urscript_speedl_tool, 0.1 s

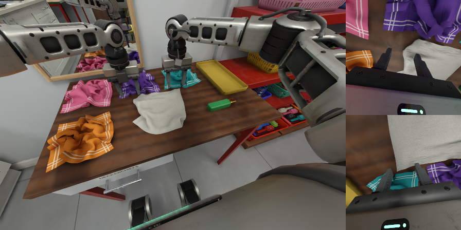R 15 313 452, 0 100 1, -97 0 -26, 57. L -181 313 385, 0 100 0, 97 0 25, 57. Base. Head -17 50. Camera 1099, 0 77 64, 100 0 0

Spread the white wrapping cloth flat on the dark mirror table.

speedl(in_tool([0.002, -0.006, 0.005, 0.02, -0.04, 0.50]), a=5) # right
rq_move(124) # right
speedl(in_tool([-0.010, 0.013, -0.005, 0.00, 0.00, 0.48]), a=5) # left
rq_move(122) # left
set_base([0.000, 0.000, 0.00])
set_head([0.00, 0.00])
